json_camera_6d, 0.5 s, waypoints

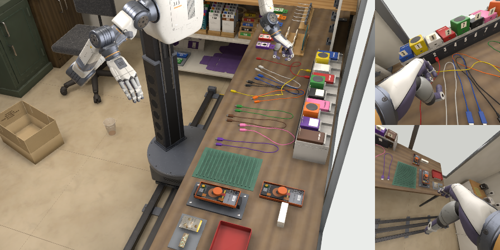R -213 -131 1473, 7 75 66, 66 46 -59, 96, tips 15 -12 123, 21 106 124, 4 106 125, -13 107 122, -28 104 102. L 500 -340 2059, -6 92 40, -91 -21 35, 13, tips 17 -27 107, 17 -67 108, 7 -44 74, -10 -40 66, -21 -39 59. Base. Camera 1237, -6 -75 -66
{"right": {"position": [-0.213, -0.131, 1.473], "rotation": [0.745, -0.479, 0.464, 0.664, 0.463, -0.588], "gripper": 0.096, "thumb": [0.015, -0.012, 0.123], "index": [0.021, 0.106, 0.124], "middle": [0.004, 0.106, 0.125], "ring": [-0.013, 0.107, 0.122], "little": [-0.028, 0.104, 0.102]}, "left": {"position": [0.500, -0.340, 2.059], "rotation": [-0.403, 0.342, -0.849, -0.913, -0.213, 0.347], "gripper": 0.013, "thumb": [0.017, -0.027, 0.107], "index": [0.017, -0.067, 0.108], "middle": [0.007, -0.044, 0.074], "ring": [-0.010, -0.040, 0.066], "little": [-0.021, -0.039, 0.059]}, "base": [0.000, 0.000, 0.000]}

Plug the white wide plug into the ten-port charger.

{"right": {"position": [-0.213, -0.131, 1.472], "rotation": [0.745, -0.478, 0.465, 0.664, 0.463, -0.587], "gripper": 0.096, "thumb": [0.015, -0.012, 0.123], "index": [0.021, 0.106, 0.124], "middle": [0.004, 0.106, 0.125], "ring": [-0.013, 0.107, 0.122], "little": [-0.028, 0.104, 0.102]}, "left": {"position": [0.474, -0.352, 2.080], "rotation": [-0.835, 0.093, -0.542, -0.497, -0.547, 0.673], "gripper": 0.013, "thumb": [0.017, -0.027, 0.107], "index": [0.017, -0.066, 0.108], "middle": [0.007, -0.044, 0.074], "ring": [-0.010, -0.040, 0.066], "little": [-0.021, -0.039, 0.059]}, "base": [0.000, 0.000, 0.000]}
